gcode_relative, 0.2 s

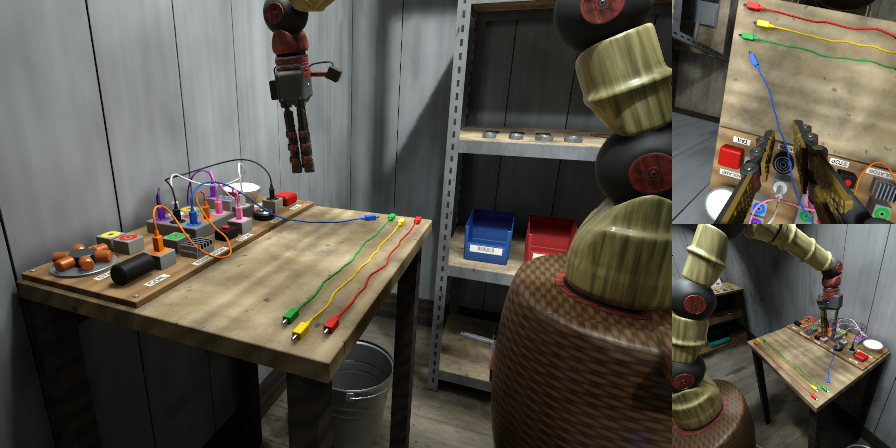R 613 -80 147, -6 -11 -99, -27 96 -9, 25. Base. Camera 192 737 310, 37 -87 -31, -92 -39 0

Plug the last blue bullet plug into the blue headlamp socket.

G91 G1 X-18.3 Y-21.6 Z-14.2 A-0.3 B7.2 C4.2 S24.8
